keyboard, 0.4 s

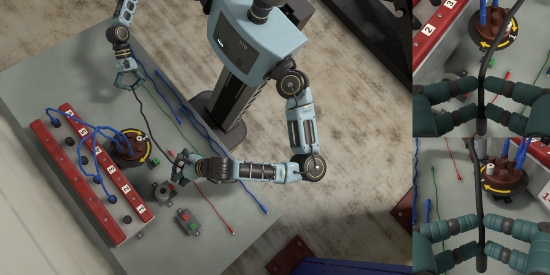R -96 1134 565, 28 56 -78, -94 0 -34, 3, tips 19 -9 109, 19 10 109, -19 10 108, -19 -10 108. L 82 1067 253, -53 83 20, 34 -1 94, 4, tips 19 10 109, 19 -10 109, -19 -10 108, -19 11 109. Base. Camera 1263, 16 93 32, 98 -17 0

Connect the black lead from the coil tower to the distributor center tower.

R> d7 r35 s42 k14 e9 l3 x3 L> a29 r7 s25 i3 q8 j10 x4 thumb 0 -4 -3 index 0 5 -5 middle 0 5 -4 ring 0 -6 -4
